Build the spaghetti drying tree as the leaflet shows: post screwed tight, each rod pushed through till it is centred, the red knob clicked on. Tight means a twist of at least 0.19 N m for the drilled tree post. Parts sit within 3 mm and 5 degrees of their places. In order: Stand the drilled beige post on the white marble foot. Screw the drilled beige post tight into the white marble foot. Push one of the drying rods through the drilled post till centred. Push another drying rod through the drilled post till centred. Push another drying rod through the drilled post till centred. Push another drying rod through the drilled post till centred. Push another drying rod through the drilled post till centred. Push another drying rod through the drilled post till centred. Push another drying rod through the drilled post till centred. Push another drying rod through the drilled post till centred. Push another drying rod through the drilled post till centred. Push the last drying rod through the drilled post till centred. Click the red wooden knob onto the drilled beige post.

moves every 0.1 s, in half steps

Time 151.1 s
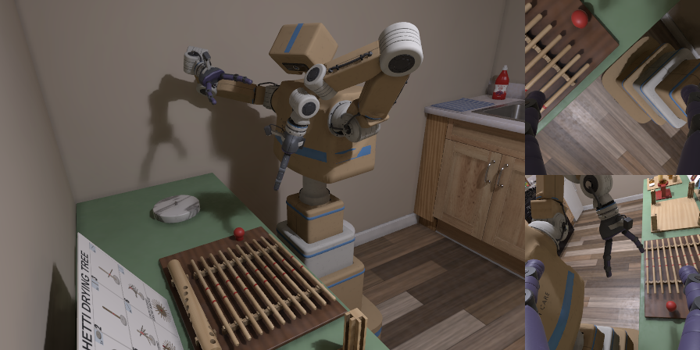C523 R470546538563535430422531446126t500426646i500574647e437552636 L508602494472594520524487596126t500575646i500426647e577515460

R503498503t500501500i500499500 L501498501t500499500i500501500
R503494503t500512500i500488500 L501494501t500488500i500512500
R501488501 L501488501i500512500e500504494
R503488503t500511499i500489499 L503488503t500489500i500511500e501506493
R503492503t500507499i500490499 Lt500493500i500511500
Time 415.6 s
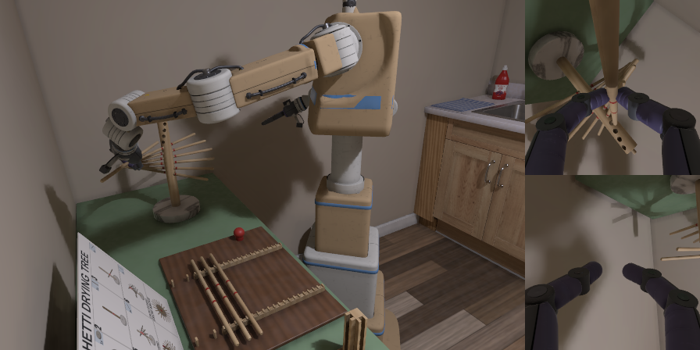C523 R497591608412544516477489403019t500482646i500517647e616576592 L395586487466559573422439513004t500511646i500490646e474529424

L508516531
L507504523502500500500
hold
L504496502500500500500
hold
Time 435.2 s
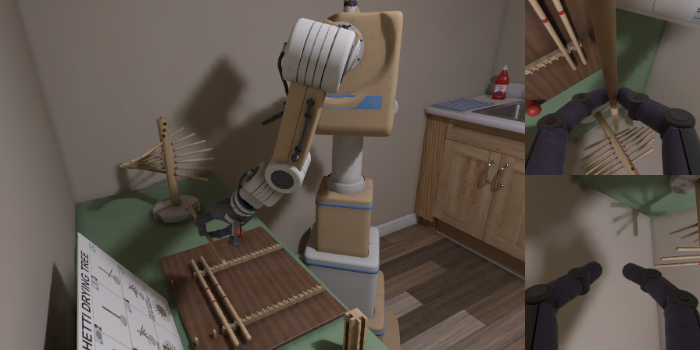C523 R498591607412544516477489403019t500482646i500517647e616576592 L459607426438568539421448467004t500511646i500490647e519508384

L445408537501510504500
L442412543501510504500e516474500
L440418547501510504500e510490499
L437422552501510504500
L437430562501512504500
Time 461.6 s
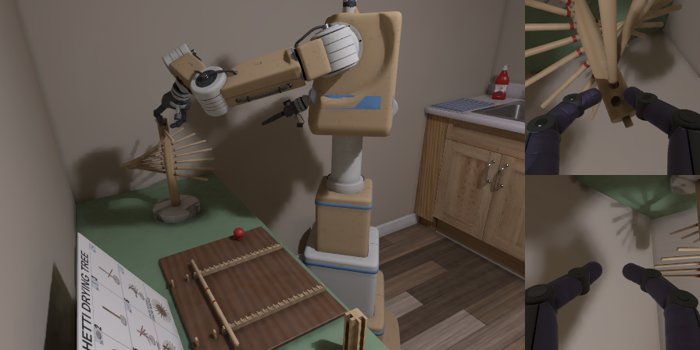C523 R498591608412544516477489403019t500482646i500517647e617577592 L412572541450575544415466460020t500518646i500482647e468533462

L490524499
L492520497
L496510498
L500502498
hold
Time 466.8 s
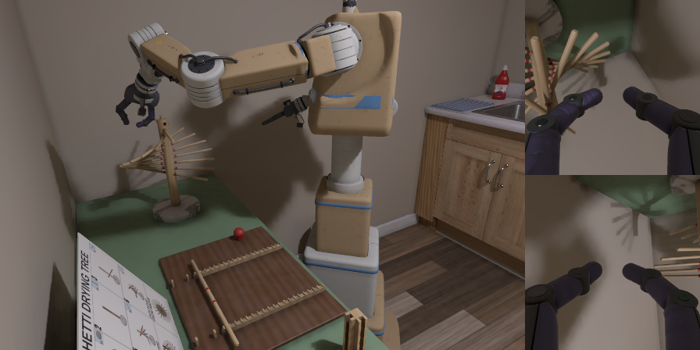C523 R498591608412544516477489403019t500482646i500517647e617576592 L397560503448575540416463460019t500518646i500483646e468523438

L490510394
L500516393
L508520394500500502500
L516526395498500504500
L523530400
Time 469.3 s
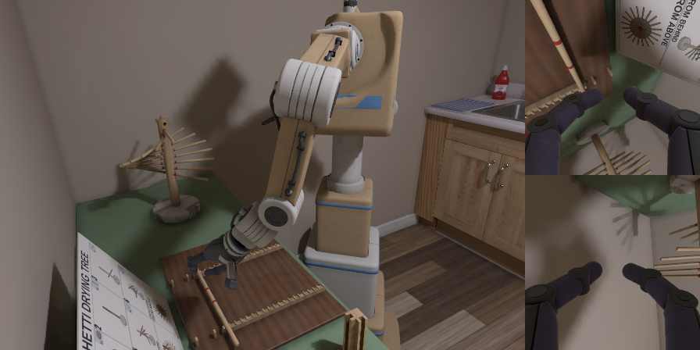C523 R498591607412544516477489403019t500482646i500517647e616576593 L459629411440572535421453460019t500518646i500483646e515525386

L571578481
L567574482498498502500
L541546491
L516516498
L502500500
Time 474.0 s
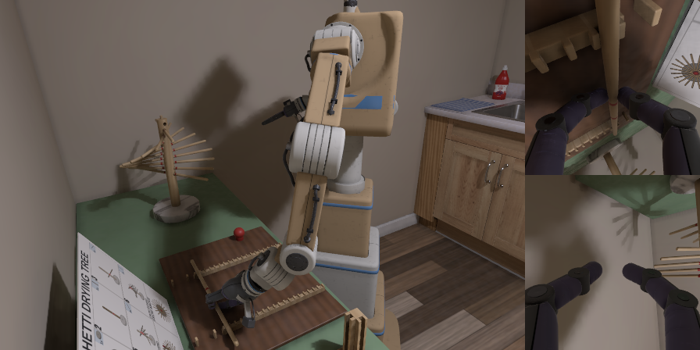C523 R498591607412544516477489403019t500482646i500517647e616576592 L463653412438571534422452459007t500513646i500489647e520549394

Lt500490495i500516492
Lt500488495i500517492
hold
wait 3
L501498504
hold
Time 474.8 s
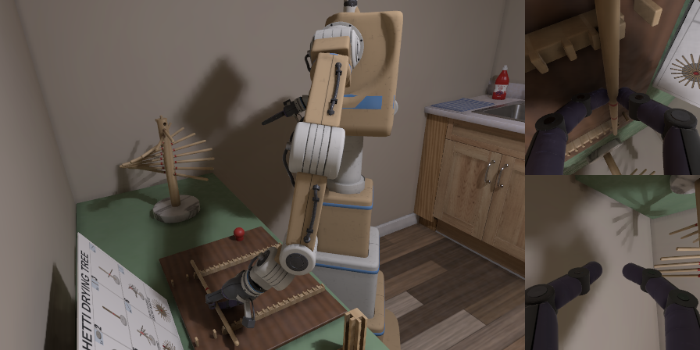C523 R498591607412544516477489403019t500482646i500517647e616576592 L463654412438571534422452459004t500511645i500490646e520550394

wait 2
Lt500495498i500508497
Lt500499500i500501500
Lt500502500i500498500
Lt500504500i500496500
L500496500t500504500i500496500
Lt500503500
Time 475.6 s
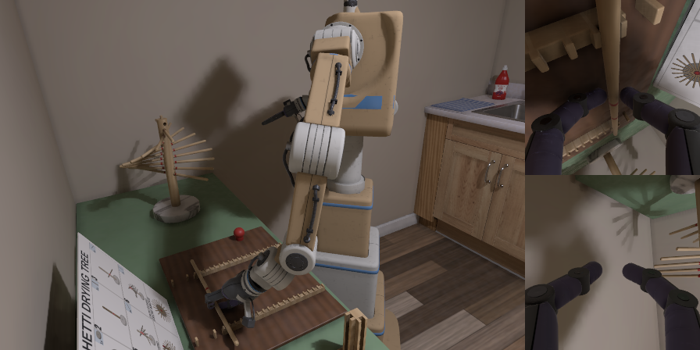C523 R498591607412544516477489403019t500482646i500517647e616576592 L463654413438571534422452459013t500516646i500486646e520550394

Li500496500
Lt500501500
Lt500501500
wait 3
L504496502
hold
hold
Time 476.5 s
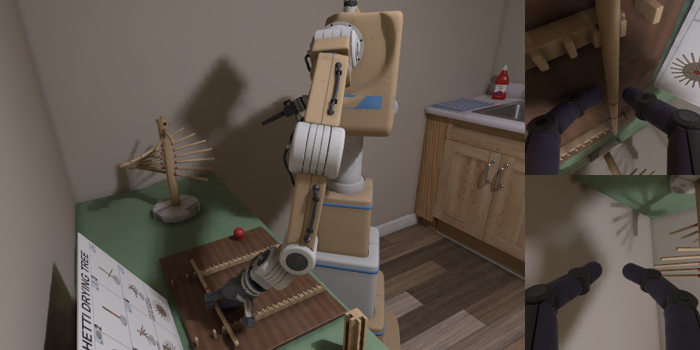C523 R498591607412544516477489403019t500482646i500517647e616576592 L463653413438571534422452459018t500518646i500483646e520549394

hold
Lt500495500i500504500
hold
Li500504500
Lt500495500i500504500
Lt500498500i500504500
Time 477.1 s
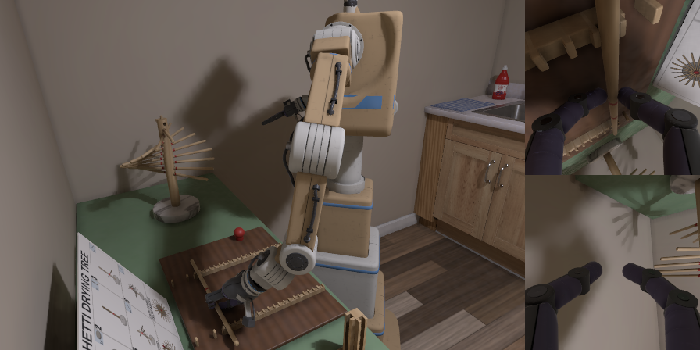C523 R498591607412544516477489403019t500482646i500517647e616576592 L463653413438571534422452459008t500512646i500488646e520549394

Lt500501500i500504500
Lt500498499i500501499
Lt500493497i500507497
Lt500488495i500513494
Lt500487494i500516492
Lt500488495
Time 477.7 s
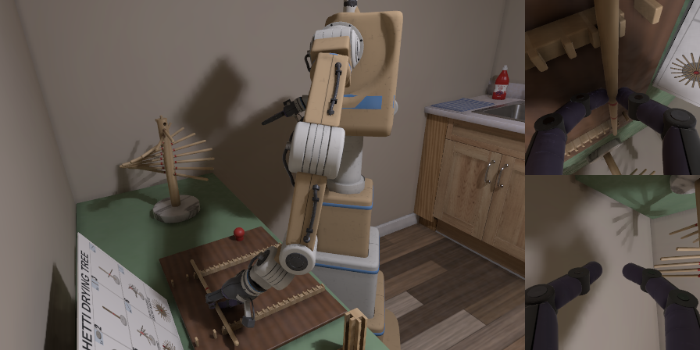C523 R498591607412544516477489403019t500482646i500517647e616576592 L463653413438571534422452459005t500511645i500490646e520549394

hold
hold
L502482502i500515493
L504466502
L506444503504504502500
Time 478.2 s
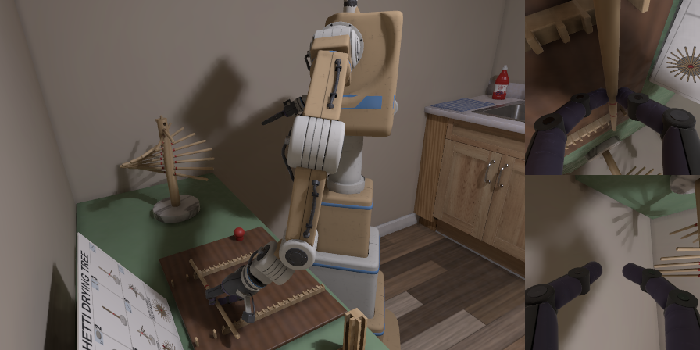C523 R498591607412544516477489403019t500482646i500517647e616576592 L463649413438571534422452459004t500511646i500490646e519546392

L507428505510506503500
L509414507520510503500
L510410515530514502500
L507402525534516500500
L506400535533514498500
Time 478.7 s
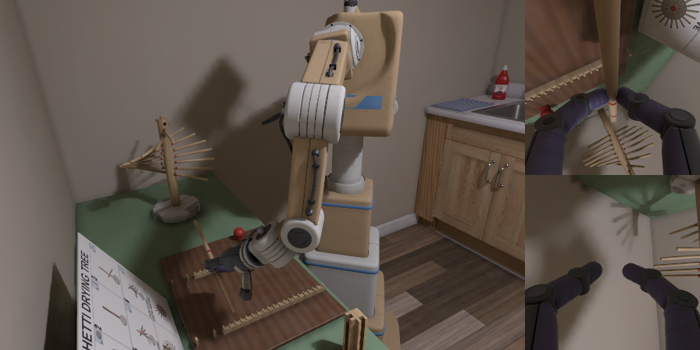C523 R498591607412544516477489403019t500482646i500517647e616576592 L465627417442561554419460458004t500511646i500490646e518531386

L502400545531512494500
L499404554529512492500
L496408560526510489500
L493412566522508487500
L492418574520506484500
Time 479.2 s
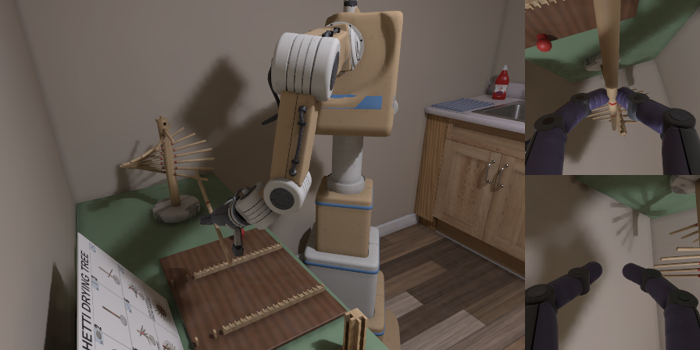C523 R498591607412544516477489403019t500482646i500517647e616576592 L464603432452552570413478457004t500511646i500490646e514513385

L494422578518504484500
L493426584514502482500
L491432588511502481500
L488436591509500479500
L488442591507498479500
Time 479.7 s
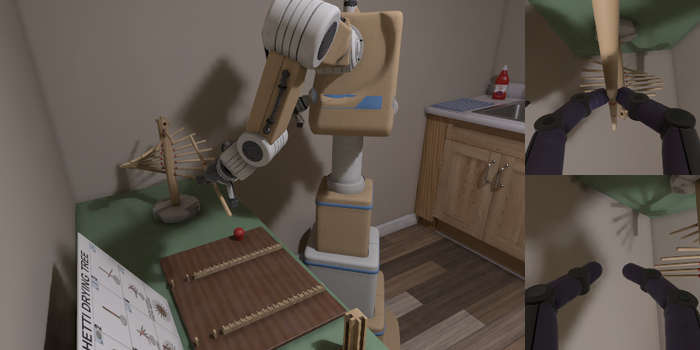C523 R498591607412544516477489403019t500482646i500517647e616576592 L462587452460552576410496456004t500511646i500490646e513500387

L488446595505494478500
L485450599503492476500
L485454603499490476500
L485460601497490475500
L486468591497488477500
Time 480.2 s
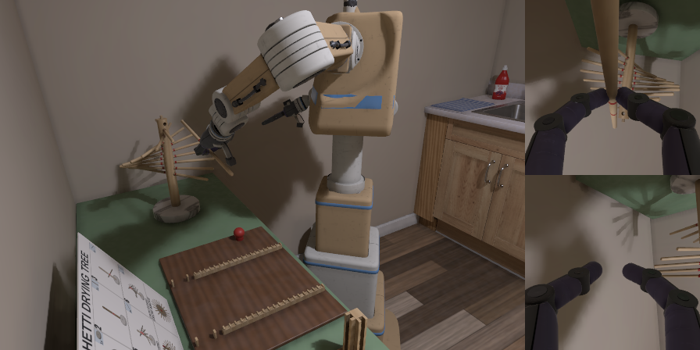C523 R498591608412544516477489403019t500482646i500517647e616576592 L457575481466559574416517448004t500511646i500490646e511508387

L484474577494486481500e459666533
L480480576490484481500e418646574
L477486586487482478500e381600610
L473492587486484482500e377542621
L468494575487490488500e403500596
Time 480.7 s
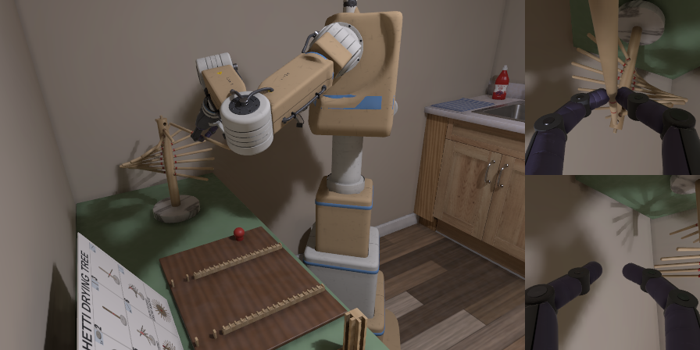C523 R497591608412544516477489403019t500482646i500517647e616577592 L450572502467569564428526435004t500510645i500490646e490539406

L473496551493494495500e442486561
L489498523e474488529
Lt500490496i500514494
Lt500494498i500509497
Lt500495498i500506498
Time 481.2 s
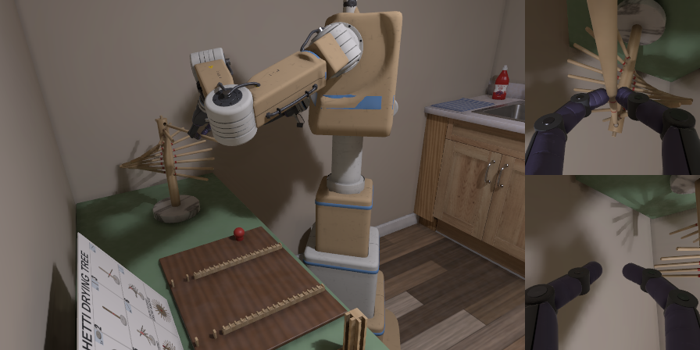C523 R498591607412544516477489403019t500482646i500517647e617576592 L447572506467571562430525433005t500511646i500489646e482537414

hold
hold
L504498501
hold
hold
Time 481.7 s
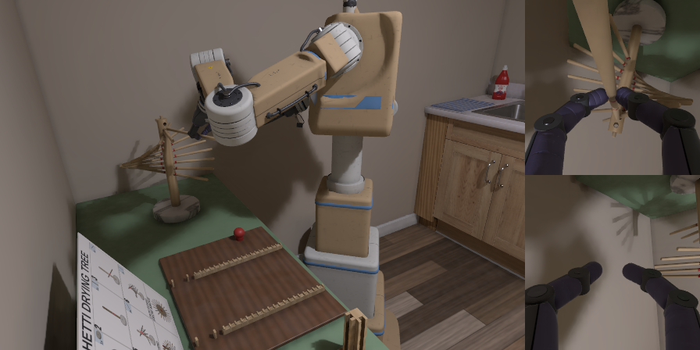C523 R498591608412544516477489403019t500482646i500517647e616577592 L447572506467571562430525433005t500511646i500489646e482537414

hold
L498496502502502502500
L496494501505502505500
L494494501507502505500
L496494503505504505500
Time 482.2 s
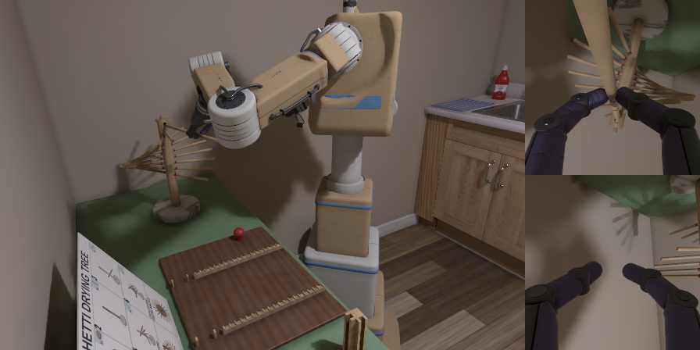C523 R498591608412544516477489403019t500482646i500517647e616577592 L446572507466568565428526435005t500511646i500489646e484538412

L498494502503502504500
hold
hold
hold
hold
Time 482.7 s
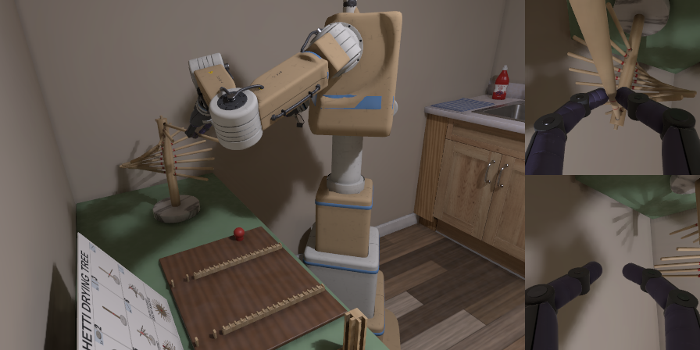C523 R498591608412544516477489403019t500482646i500517647e616577592 L446571507465567566427525436005t500511646i500489646e485538411

L502498502
L501496506
L499496508
L497496510
L497498510
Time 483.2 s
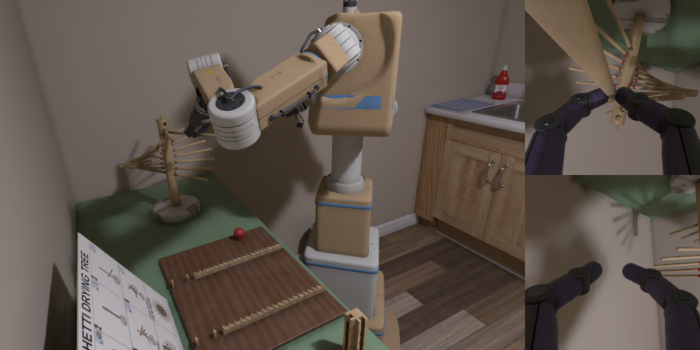C523 R498591608412544516477489403019t500482646i500517647e616577592 L445571508466567566427525436005t500510645i500489646e484538413

L495496509
L502496500
Lt500497499i500506498
hold
L504498501
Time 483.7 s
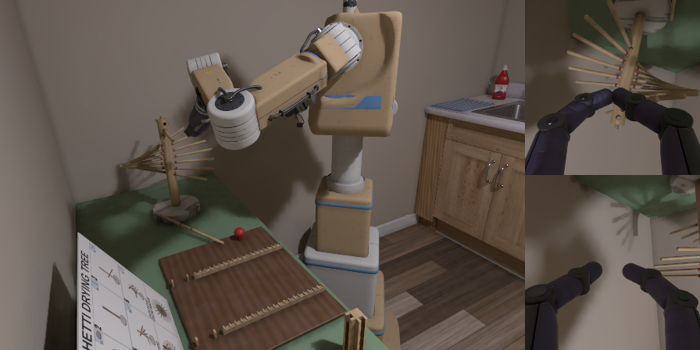C523 R498591608412544516477489403019t500482646i500517647e616577592 L444571508465567566427525436000t500507644i500494645e483539413

Lt500497499
hold
Lt500496499i500505498
Lt500502502i500497502
Lt500498502i500501502
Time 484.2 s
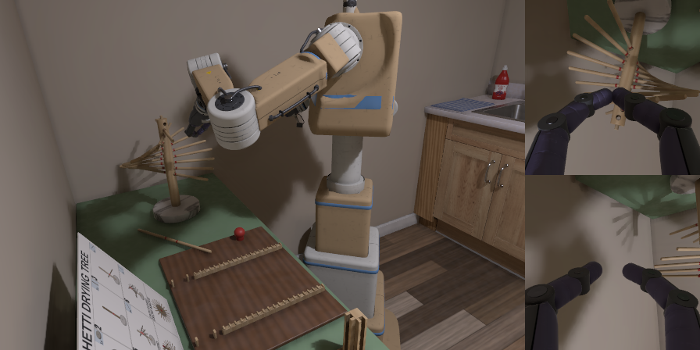C523 R498591608412544516477489403019t500482646i500517647e616577592 L445571508465567566427525436000t500508646i500493646e483539413

Li500502501
Lt500498499i500502499
Lt500493496i500511495
Lt500488494i500517492
Lt500487494i500519491
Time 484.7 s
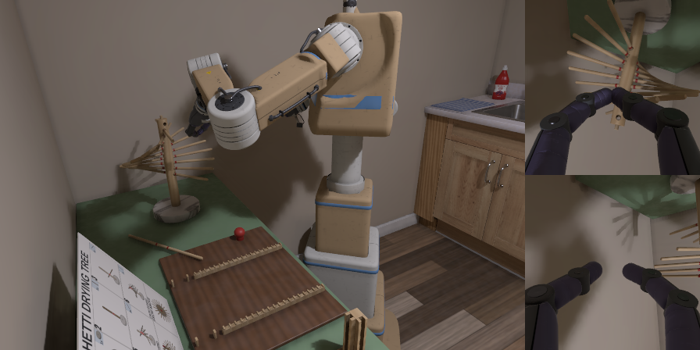C523 R498591608412544516477489403019t500482646i500517647e616577592 L445571508465567566427525436000t500505646i500494646e483539413

hold
hold
hold
hold
hold
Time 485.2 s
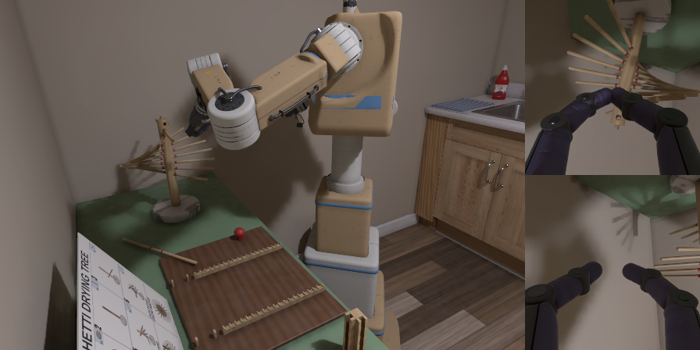C523 R498591608412544516477489403019t500482646i500517647e616577592 L445571508465567566427525436000t500505646i500494646e483539413

hold
hold
hold
hold
hold
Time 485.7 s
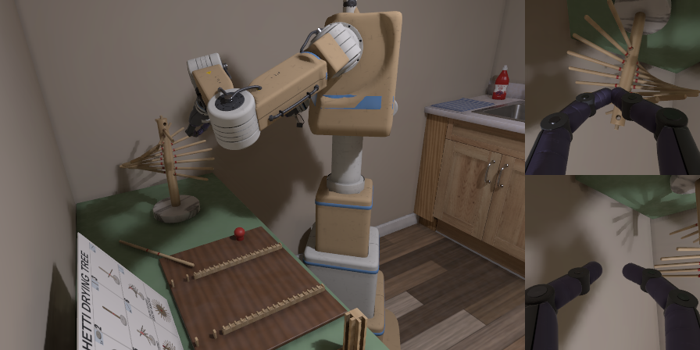C523 R498591608412544516477489403019t500482646i500517647e616577592 L445571508465567566427525436000t500505646i500494646e483539413

hold
hold
L494538487494496501500t500489495i500517492
L483580474490492501500t500496497i500509495
L478600467488490500500t500507500i500496499
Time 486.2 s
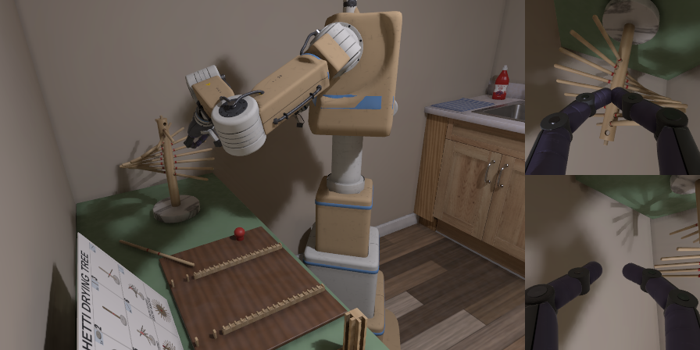C523 R498591608412544516477489403019t500482646i500517647e616577592 L442582505463570561430522433000t500506646i500494646e485542412

L478598467486488502500t500512500i500489500
L480600467486488502500t500511501
L480602467486488500500i500491501
L478602467486488500500
L478598469486488502500t500501500
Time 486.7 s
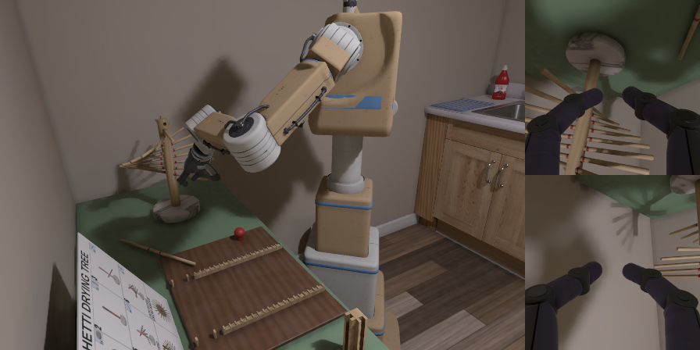C523 R498591608412544516477489403019t500482646i500517647e616577592 L435609496458577548437513424018t500518646i500483646e491551413

L478600467486488502500
L480600467486488500500
L480598469486488500500
L478602469486486500500
L478602469486486500500
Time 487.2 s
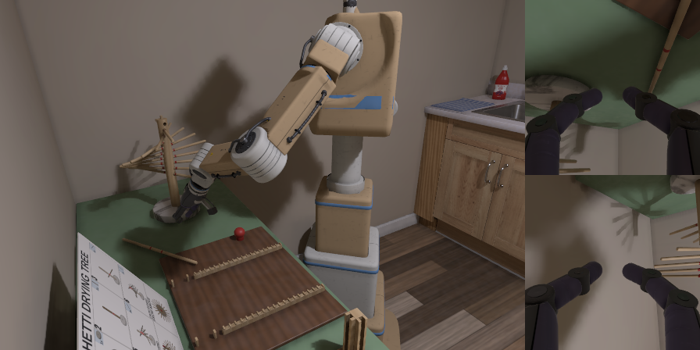C523 R498591608412544516477489403019t500482646i500517647e616577592 L429636487454582534445504416019t500518646i500482646e494560419

L480592471488488500500
L488554480492494501500
L499518494
hold
hold
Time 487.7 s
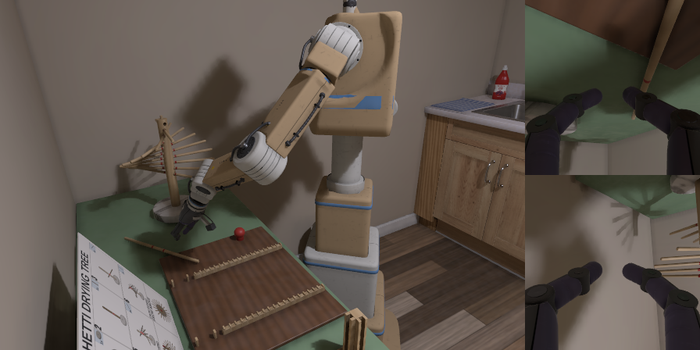C523 R498591608412544516477489403019t500482646i500517647e616577592 L426646484453584528448500414019t500518646i500482646e494564425

L502498500
hold
hold
hold
hold
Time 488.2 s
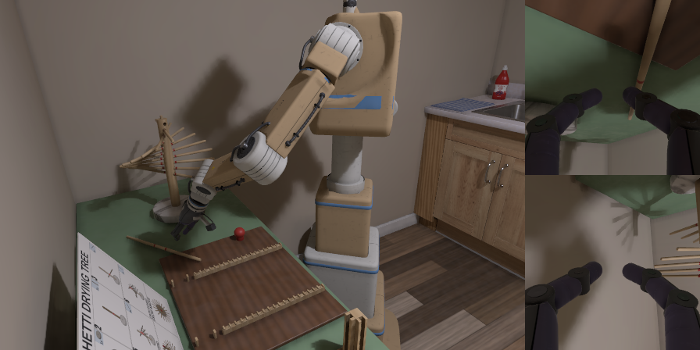C523 R498591608412544516477489403019t500482646i500517647e616577592 L426647484453584528448500414019t500518646i500482646e494564425

hold
hold
hold
hold
hold
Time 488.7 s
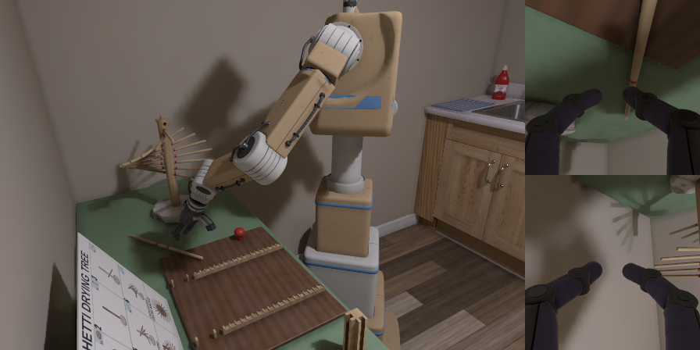C523 R498591608412544516477489403019t500482646i500517647e616577592 L426647484453584528448500414019t500518646i500482646e494564425

hold
hold
hold
hold
hold
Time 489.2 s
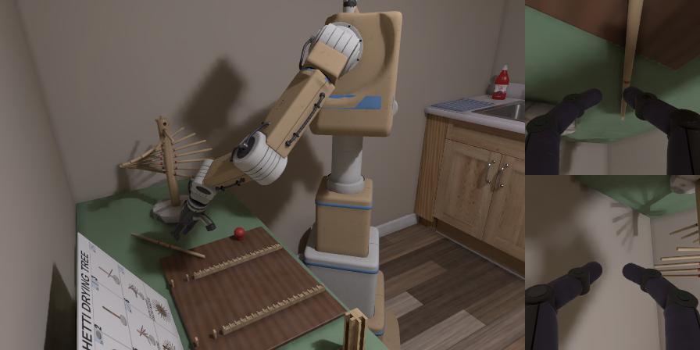C523 R498591608412544516477489403019t500482646i500517647e616577592 L426647484453584528448500414019t500518646i500482646e494564425

hold
hold
hold
hold
hold
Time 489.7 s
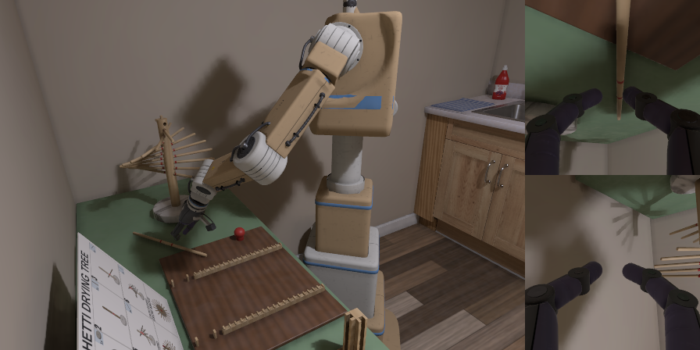C523 R498591608412544516477489403019t500482646i500517647e616577592 L426647484453584528448500414019t500518646i500482646e494564425

hold
hold
hold
hold
hold
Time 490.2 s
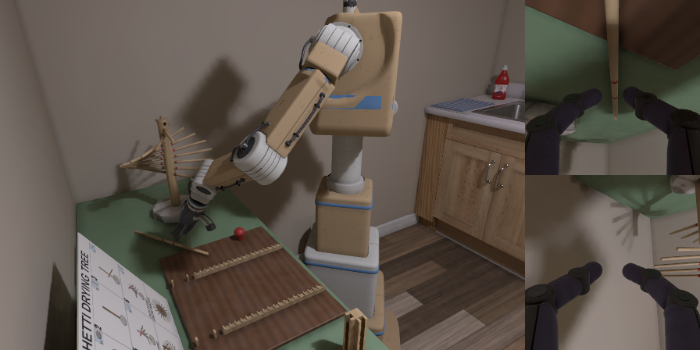C523 R498591608412544516477489403019t500482646i500517647e616577592 L426647484453584528448500414019t500518646i500482646e494564425

hold
hold
hold
hold
hold
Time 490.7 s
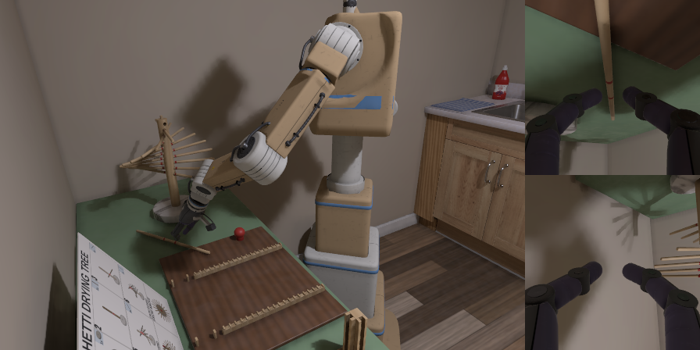C523 R498591608412544516477489403019t500482646i500517647e616577592 L426647484453584528448500414019t500518646i500482646e494564425

hold
hold
hold
hold
hold
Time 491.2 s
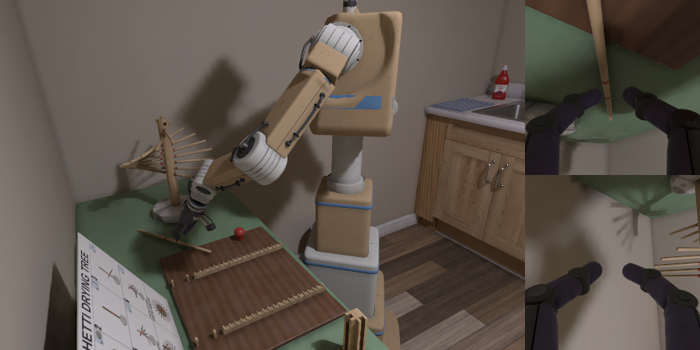C523 R498591608412544516477489403019t500482646i500517647e616577592 L426647484453584528448500414019t500518646i500482646e494564425

hold
hold
hold
hold
hold
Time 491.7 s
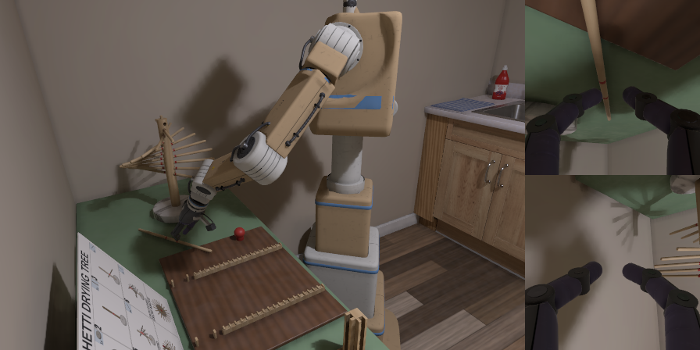C523 R498591608412544516477489403019t500482646i500517647e616577592 L426647484453584528448500414019t500518646i500482646e494564425

hold
hold
hold
hold
hold
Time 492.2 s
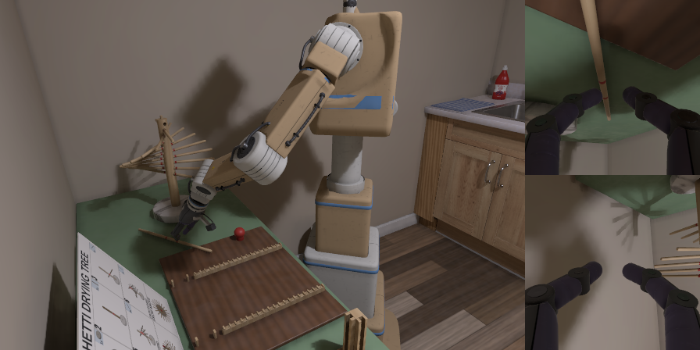C523 R498591608412544516477489403019t500482646i500517647e616577592 L426647484453584528448500414019t500518646i500482646e494564425

hold
hold
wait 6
L498510512
L497524522
L495530524
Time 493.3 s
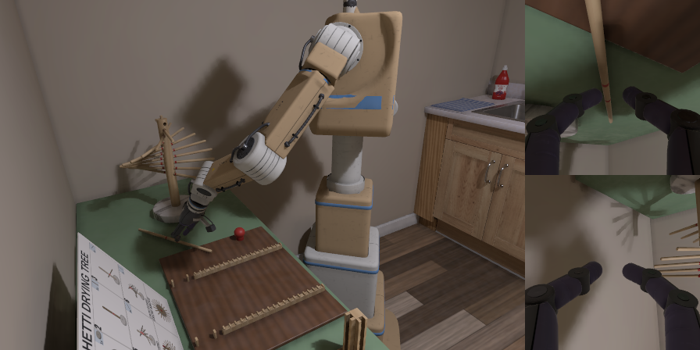C523 R498591608412544516477489403019t500482646i500517647e616577592 L426650486453584528448500414019t500518646i500482646e494565429

L495526520
L494522515
L494518511
L493516507
L493514507
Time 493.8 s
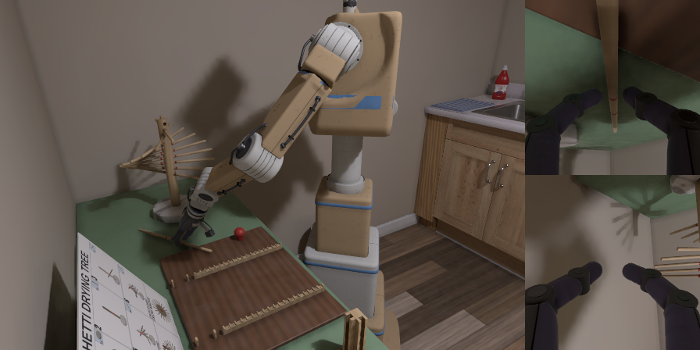C523 R498591608412544516477489403019t500482646i500517647e616577592 L424656490453584528448500414019t500518646i500482646e493568437

L496508503
hold
hold
hold
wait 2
L500498498
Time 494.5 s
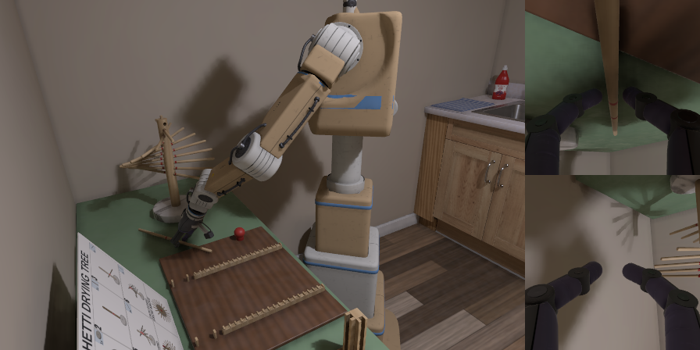C523 R498591608412544516477489403019t500482646i500517647e616577592 L423657490453584528448500414019t500518646i500482646e492568439

hold
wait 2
Lt500495500i500505500
hold
Lt500495500
Lt500495500i500505500
